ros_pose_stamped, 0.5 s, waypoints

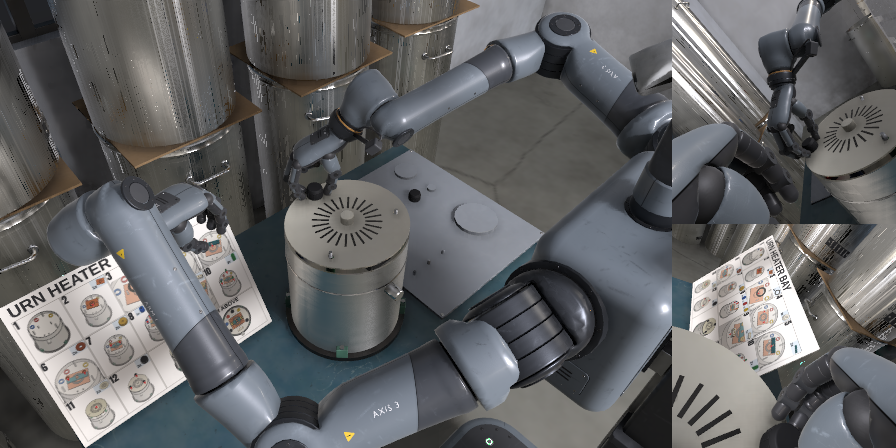R 570 114 286, 0 -1 -100, 62 78 -1, 32, tips 16 22 123, 26 71 124, 6 70 124, -14 43 56. L 523 367 373, 10 -33 -94, -26 90 -35, 20, tips 17 -29 123, 25 -65 125, 6 -65 124, -14 -66 121. Base. Camera -51 625 991, 52 -48 -70, -67 -74 0
right_pose: {position: {x: 0.5698, y: 0.1139, z: 0.2858}, orientation: {x: 0.328, y: 0.945, z: -0.004, w: 0.002}}
right_gripper: {position: 0.0317}
right_thumb: {thumb_x: 0.0155, thumb_y: 0.0224, thumb_z: 0.1231}
right_index: {index_x: 0.0257, index_y: 0.0708, index_z: 0.1244}
right_middle: {middle_x: 0.0056, middle_y: 0.0703, middle_z: 0.1241}
right_ring: {ring_x: -0.0136, ring_y: 0.0433, ring_z: 0.0561}
left_pose: {position: {x: 0.5230, y: 0.3669, z: 0.3729}, orientation: {x: -0.140, y: 0.974, z: -0.174, w: 0.026}}
left_gripper: {position: 0.0197}
left_thumb: {thumb_x: 0.0168, thumb_y: -0.0285, thumb_z: 0.1233}
left_index: {index_x: 0.0251, index_y: -0.0649, index_z: 0.1249}
left_middle: {middle_x: 0.0056, middle_y: -0.0645, middle_z: 0.1244}
left_ring: {ring_x: -0.0142, ring_y: -0.0655, ring_z: 0.1211}
base: {forward: 0.0000, left: 0.0000, turn_left: 0.000}

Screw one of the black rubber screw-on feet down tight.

right_pose: {position: {x: 0.5688, y: 0.1143, z: 0.2864}, orientation: {x: -0.109, y: 0.994, z: -0.003, w: 0.003}}
right_gripper: {position: 0.0348}
right_thumb: {thumb_x: 0.0160, thumb_y: 0.0215, thumb_z: 0.1231}
right_index: {index_x: 0.0257, index_y: 0.0722, index_z: 0.1244}
right_middle: {middle_x: 0.0056, middle_y: 0.0716, middle_z: 0.1241}
right_ring: {ring_x: -0.0135, ring_y: 0.0408, ring_z: 0.0636}
left_pose: {position: {x: 0.5231, y: 0.3671, z: 0.3727}, orientation: {x: -0.140, y: 0.974, z: -0.174, w: 0.026}}
left_gripper: {position: 0.0201}
left_thumb: {thumb_x: 0.0166, thumb_y: -0.0277, thumb_z: 0.1238}
left_index: {index_x: 0.0247, index_y: -0.0648, index_z: 0.1251}
left_middle: {middle_x: 0.0056, middle_y: -0.0647, middle_z: 0.1245}
left_ring: {ring_x: -0.0146, ring_y: -0.0654, ring_z: 0.1212}
